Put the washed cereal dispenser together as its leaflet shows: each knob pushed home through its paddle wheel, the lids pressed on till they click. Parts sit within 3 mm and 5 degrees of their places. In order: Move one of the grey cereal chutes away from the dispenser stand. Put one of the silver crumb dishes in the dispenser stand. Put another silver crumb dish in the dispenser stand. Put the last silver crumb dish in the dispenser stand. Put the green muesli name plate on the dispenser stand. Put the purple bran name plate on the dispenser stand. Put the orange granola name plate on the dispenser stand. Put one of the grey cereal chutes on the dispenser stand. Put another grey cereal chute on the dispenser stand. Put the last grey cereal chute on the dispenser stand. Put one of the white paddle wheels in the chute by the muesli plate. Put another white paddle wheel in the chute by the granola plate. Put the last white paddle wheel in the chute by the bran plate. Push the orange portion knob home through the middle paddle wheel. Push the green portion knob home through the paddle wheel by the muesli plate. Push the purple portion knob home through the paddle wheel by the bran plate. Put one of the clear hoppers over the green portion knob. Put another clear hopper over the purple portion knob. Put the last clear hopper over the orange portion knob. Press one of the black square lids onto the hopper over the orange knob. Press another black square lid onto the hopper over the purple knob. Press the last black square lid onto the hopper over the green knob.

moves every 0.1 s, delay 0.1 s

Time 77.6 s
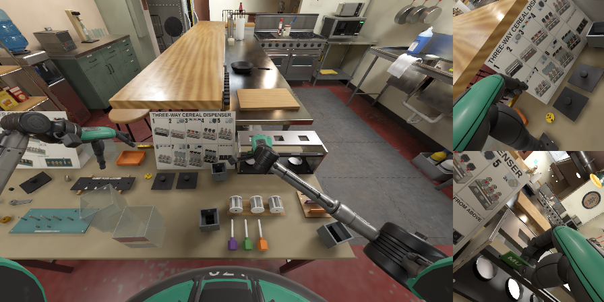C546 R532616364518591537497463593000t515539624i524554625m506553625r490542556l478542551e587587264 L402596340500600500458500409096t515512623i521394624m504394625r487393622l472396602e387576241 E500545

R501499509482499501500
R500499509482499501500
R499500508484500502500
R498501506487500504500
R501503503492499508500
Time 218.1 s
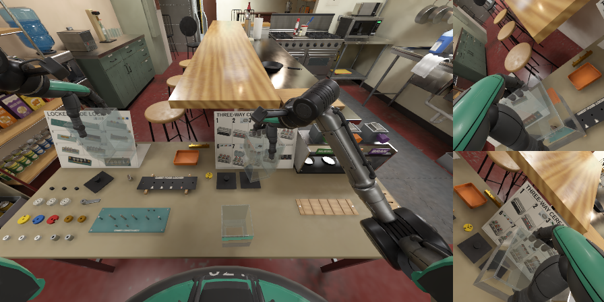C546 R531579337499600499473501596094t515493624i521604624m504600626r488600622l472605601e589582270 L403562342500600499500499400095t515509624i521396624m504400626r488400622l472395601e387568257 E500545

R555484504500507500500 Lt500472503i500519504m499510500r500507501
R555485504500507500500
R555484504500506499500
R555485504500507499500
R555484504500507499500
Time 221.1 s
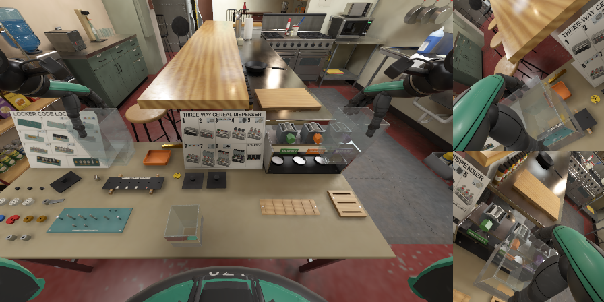C546 R597562342500600499501501600095t515492624i521605624m504600626r487600622l472605601e610570258 L403562342500600499500499400095t515509624i521396624m503401626r487401622l472395601e387568257 E500545

B500437501
B501437500
B501438500
Rt501531503r499494501 B500440500
B500443500
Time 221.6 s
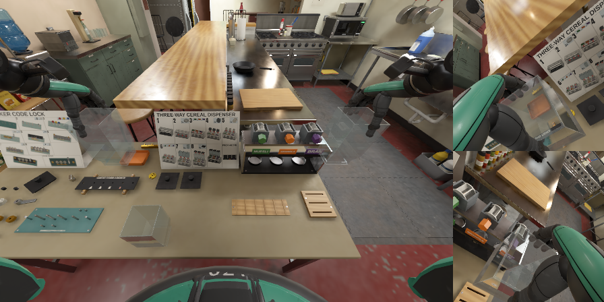C546 R597562342500600499501501600095t515492624i521605624m504600626r487600622l472605601e610570258 L403562342500600499500499400095t515509624i521396624m504401626r487401622l472395601e386568257 E500545

B500447500
B500451500
B500456500
B500461500
B500466500
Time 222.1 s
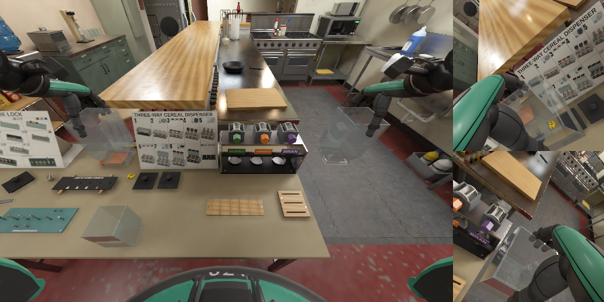C546 R597562342499600499501501600095t515492624i521605624m504600626r487600622l472605601e610570258 L403562342500600499500499400095t515509624i521396624m504401626r487401622l472395601e386568257 E500545

B500472500
B500479500
B500486500
B500492500
hold
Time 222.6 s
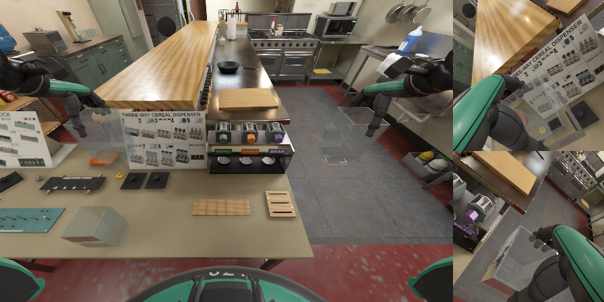C546 R596562342499600499501501600095t515492624i521605624m504600626r487600622l472605601e609570258 L403562342499600499500499400095t515509624i521396624m504401626r487401622l472395601e386568257 E500545

hold
Rt499530503i501481504r501495501
hold
hold
L520496510499500500500
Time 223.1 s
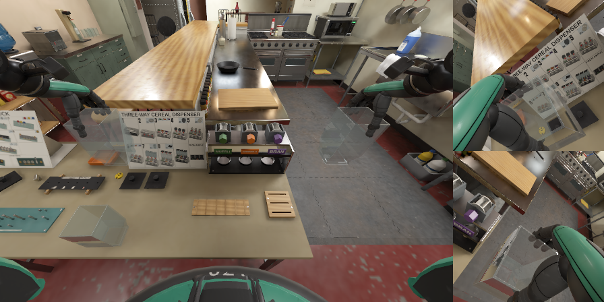C546 R597562342500600499501501600095t515492624i521604624m504600626r487600622l472605601e611570258 L403562342500600499500499400095t515509624i521396624m504401626r487401622l472395601e387568257 E500545

L537495521499500499500
L547494528499500499500
L548494528499500498500
L549493527498500498500
L548493526
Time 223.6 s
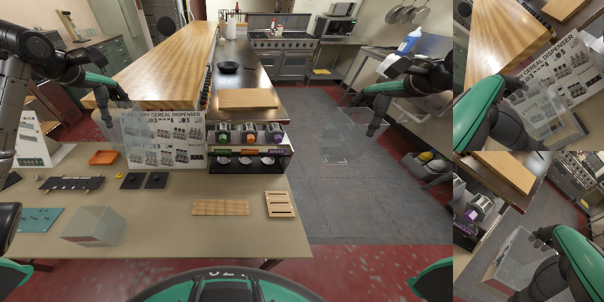C546 R597562342500600499501501600095t515492624i522604624m504600626r488600622l472605601e610569258 L420560352501600497500497400095t515509624i521397624m504401626r487401622l472395601e393566270 E500545

L548493526499499499500
L547493527499500499500
L548493527499500498500
L548494528499500498500
Rt501530503i499482504 L548494528499500498500
